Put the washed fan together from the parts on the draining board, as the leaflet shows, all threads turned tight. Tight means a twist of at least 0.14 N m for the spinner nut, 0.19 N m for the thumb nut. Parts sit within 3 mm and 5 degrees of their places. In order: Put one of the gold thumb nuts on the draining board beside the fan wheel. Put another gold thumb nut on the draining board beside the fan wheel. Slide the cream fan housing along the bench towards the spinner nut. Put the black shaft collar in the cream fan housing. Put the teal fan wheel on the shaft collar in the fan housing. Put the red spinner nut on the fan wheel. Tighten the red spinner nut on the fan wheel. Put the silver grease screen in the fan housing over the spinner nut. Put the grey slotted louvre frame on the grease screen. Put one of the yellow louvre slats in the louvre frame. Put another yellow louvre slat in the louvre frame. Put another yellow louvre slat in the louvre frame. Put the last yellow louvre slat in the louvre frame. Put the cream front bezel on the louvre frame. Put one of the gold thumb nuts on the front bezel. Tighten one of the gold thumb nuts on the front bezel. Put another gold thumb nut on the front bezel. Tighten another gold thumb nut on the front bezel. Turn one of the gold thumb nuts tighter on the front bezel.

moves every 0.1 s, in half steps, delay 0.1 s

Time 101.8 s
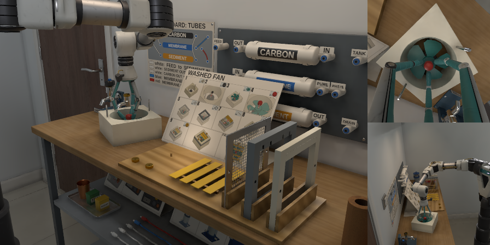C519 R445608591500600500425500567038t500474699i522512699m478513699e479510513

R498498498500498500500
R498500498500492500500
R498500498500466500500
R496500500500424500500e500498500
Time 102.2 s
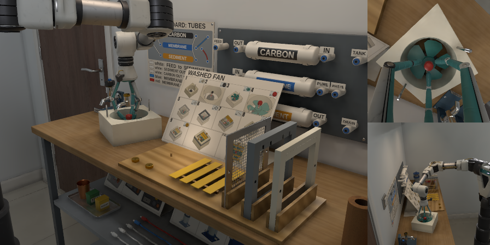C519 R445609591500600500424500564040t500473699i523513700m477513699e479510513

R496498500500388500500
R496496500500368500500
R496496498500360498500
R498496498500358498500e500494502
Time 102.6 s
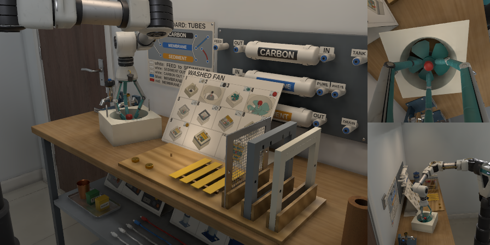C519 R444609591500600500400500508040t500473699i523513700m477513699e479510513

R498498498500358500500
R498498500500358500500
R496498500500358500500
R496498498500358500500
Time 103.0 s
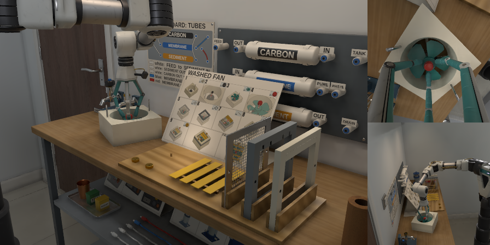C519 R445609591500600500427500432040t500473699i523513700m477513699e479509514

R496496498500358500500
R498496500500358500500e500498500
R498498500500358500500
R498498500500358500500
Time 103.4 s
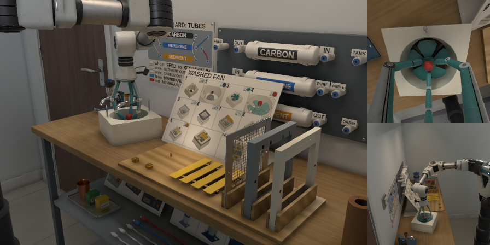C519 R445609591500600500500500400040t500473699i523513700m477513699e479509514

R496498498500358500500
R496498498500358500500
R496496498500358500500e502496496
R498498500500358500500
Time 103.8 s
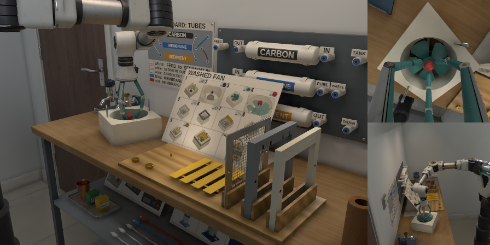C519 R444609591500600500573500432040t500473699i523513700m477513699e479509514

R498496500500358500500
R498498500500358500500
R498498498500358500500
R496498498500358500500
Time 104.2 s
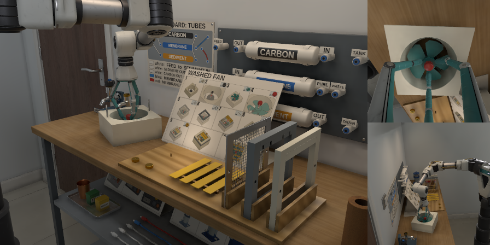C519 R445609591500600500600500508040t500473699i523513700m477513699e479509514

R496498498500358500500e500500500
R496498500500358500500
R498496500500358500500
R498498500500358500500
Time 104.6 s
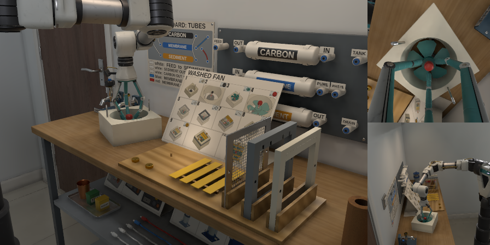C519 R444609591500600500570500572040t500473699i523513700m477513699e479509514

R498498498500382500500
R498498498500426500500
hold
R496496500
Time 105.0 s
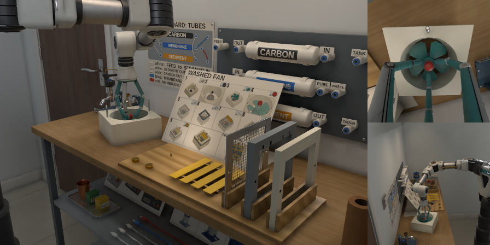C519 R445609591500600500506500600040t500473699i523513700m477513699e479509513

hold
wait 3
R498500498
hold
hold
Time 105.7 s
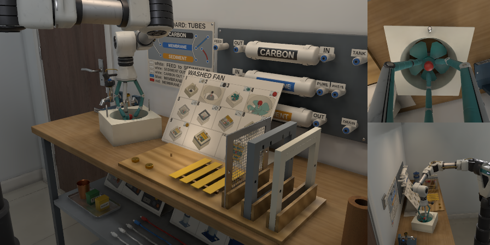C519 R444609591500600500504500600040t500473699i523513700m477513699e479509514

hold
hold
Rt500504500i496498500m503498500
hold
Rt500504500i496498500m503498500
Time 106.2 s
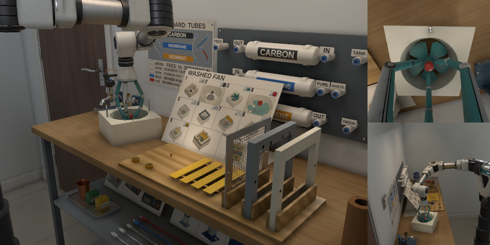C519 R445609591500600500504500600036t500475699i521512699m479512699e479509513

Rt500504500i496498500m503498500
Rt500504500i496498500m503498500
Rt500504500i496498500m503498500
Rt500504501i500499500m503498501
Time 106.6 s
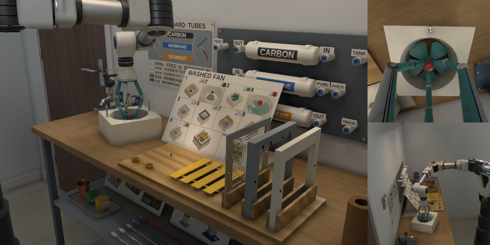C519 R445609591500600500504500600027t500480699i517510700m483510699e479509513

Rt500504501i500500499m503498501
Rt500501500m499500500
Rt500504498i492496498m505497498
Rt500508497i487493497m511494496
Rt500506498i490494498m509495497
R498498500500524500500t500507498i490494497m510495497e500494502
R498498500500568500500
